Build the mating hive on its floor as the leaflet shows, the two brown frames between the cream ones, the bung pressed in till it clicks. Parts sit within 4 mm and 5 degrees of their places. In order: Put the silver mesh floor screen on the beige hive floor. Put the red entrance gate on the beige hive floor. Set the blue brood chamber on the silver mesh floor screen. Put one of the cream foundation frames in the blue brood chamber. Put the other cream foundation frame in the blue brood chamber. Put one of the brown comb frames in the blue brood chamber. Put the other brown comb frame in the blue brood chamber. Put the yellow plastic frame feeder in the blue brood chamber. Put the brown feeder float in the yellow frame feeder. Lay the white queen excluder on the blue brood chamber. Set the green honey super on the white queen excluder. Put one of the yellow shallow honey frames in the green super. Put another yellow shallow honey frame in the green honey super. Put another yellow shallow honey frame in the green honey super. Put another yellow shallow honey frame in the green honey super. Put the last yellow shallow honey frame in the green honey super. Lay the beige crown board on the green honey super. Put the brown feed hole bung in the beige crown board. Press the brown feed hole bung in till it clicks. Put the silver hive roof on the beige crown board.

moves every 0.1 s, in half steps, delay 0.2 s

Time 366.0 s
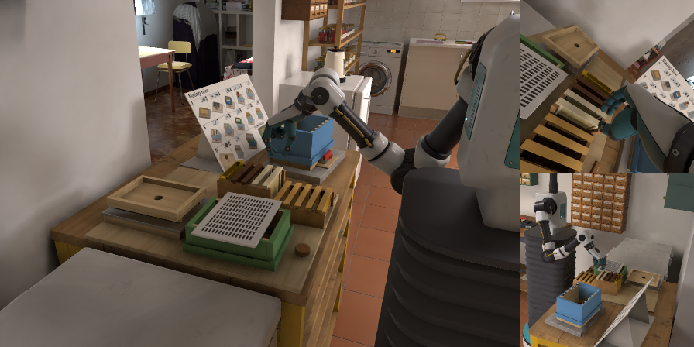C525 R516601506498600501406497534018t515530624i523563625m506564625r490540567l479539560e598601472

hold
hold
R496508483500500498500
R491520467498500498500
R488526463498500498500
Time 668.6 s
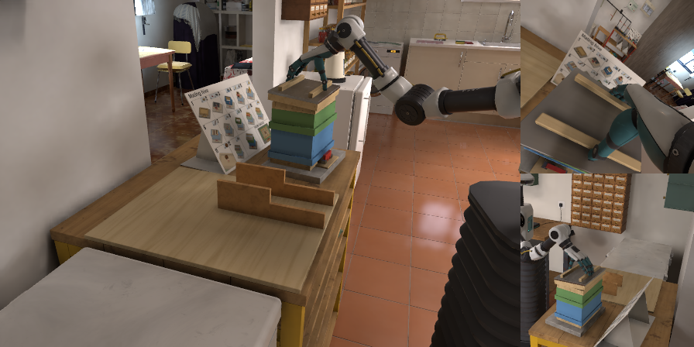C525 R542571585488599499411489544096t515481620i521612621m504611623r488612619l472604603e619574535

R500500498497500497500
R498502498495500493500
R497500497495500493500
R499500496
R503504497498500498500
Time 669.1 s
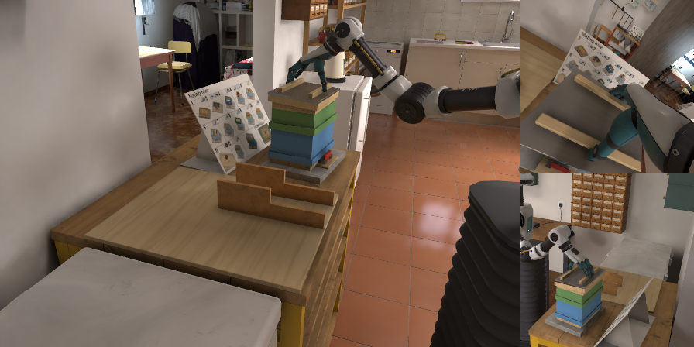C525 R541573585490599494411494545096t515481620i521612621m504611623r488612619l472604603e616572534

R505510497
R503510497500500498500
R503506495
R501502494
hold
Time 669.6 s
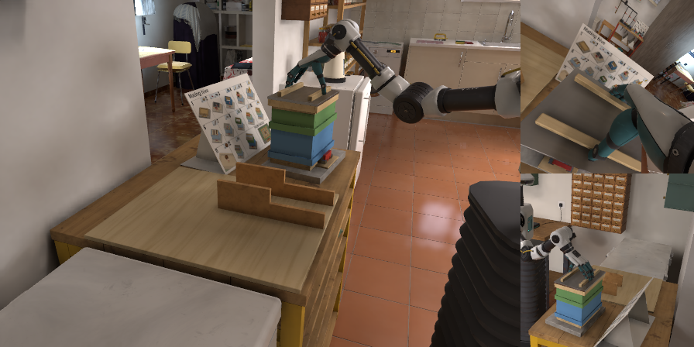C525 R541577585492599493411496545096t515481620i521612621m504611623r488612619l472604603e617573534

R503498497
hold
hold
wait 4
R503494497500500500500
hold
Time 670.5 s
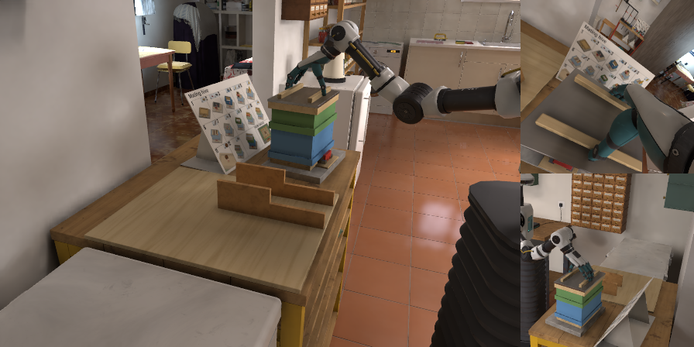C525 R541577585493599492411497545096t515481620i521612621m504611623r488612619l472604603e616573534

hold
hold
R503494497500500500500
hold
hold
hold
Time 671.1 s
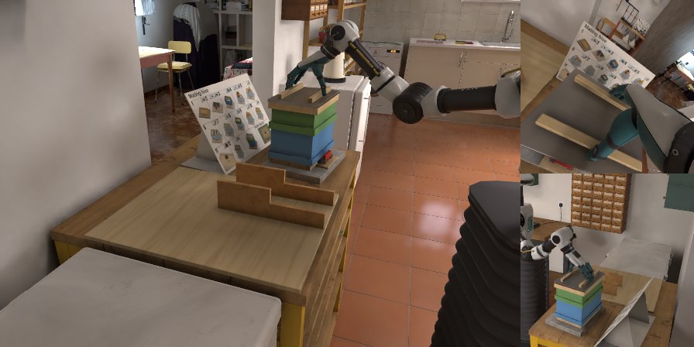C525 R541577585494599492411498545096t515481620i521612621m504611623r488612619l472604603e616573534

R503496497t497512503i500491503m501492502r500497501
Rt499503501i500497501m500498501r500499500
Rt500499499i500501499m500501499r500501499l500501499
Rt500496498i500503498m500503498r500503498l500503498
Rt499495497i500505497m500506496r500505496l500507495
Rt501489492i500512491m500510491r500510493l500514490
Rt500491494i500508494m500509492r500509493
Rt497496496m500506495
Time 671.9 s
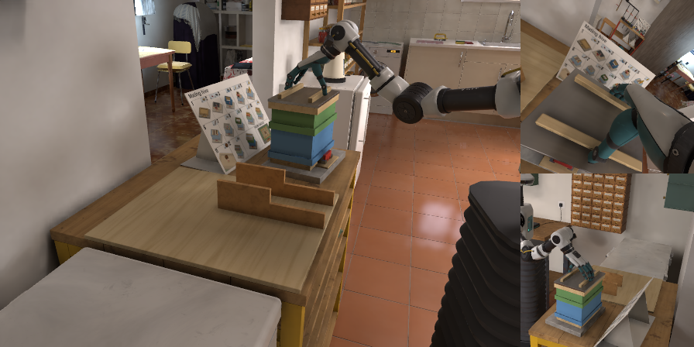C525 R541577585494599492411498545096t515476617i521616618m504616621r488616616l472606601e616573534

Rt500500499m500502499r500502498l499505496
Rt500501500l499505496
R503494497
R503482497502500502500t501501501
R500468498
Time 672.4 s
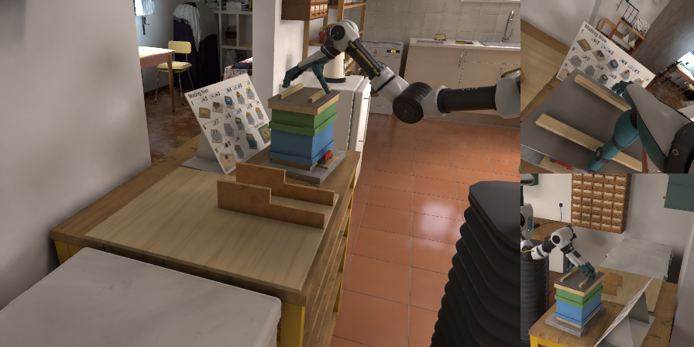C525 R541577585494599492411498545096t514470612i521623613m504624614r488624610l471618591e616573534

R502448498
R501434496
R503424497
R501420496
R503420497
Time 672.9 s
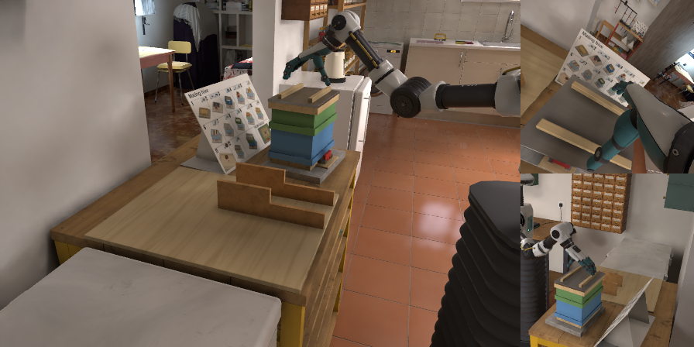C525 R541566585492599492411497545096t515471613i521623613m504623614r488624610l472618591e611564532

R503424495
R503438497
R503454497
R503474497
hold
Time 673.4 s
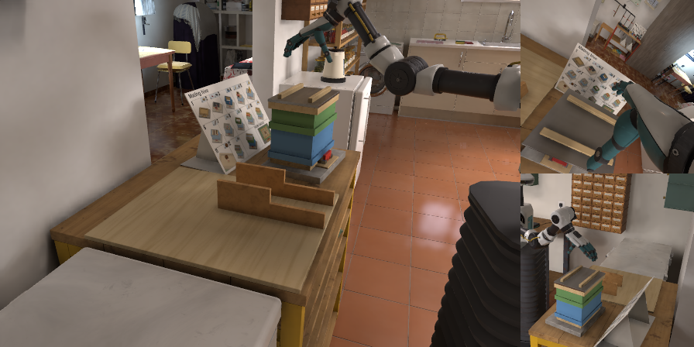C525 R541549585493599492410497544096t515471613i521623613m504623614r488624610l472618591e605549529

hold
hold
hold
hold
hold
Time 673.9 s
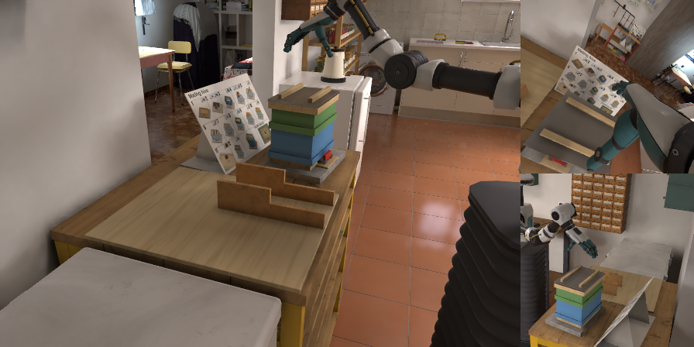C525 R541547585493599493411497545096t515471613i521623613m504623614r488624610l472618591e605548529

hold
hold
hold
hold
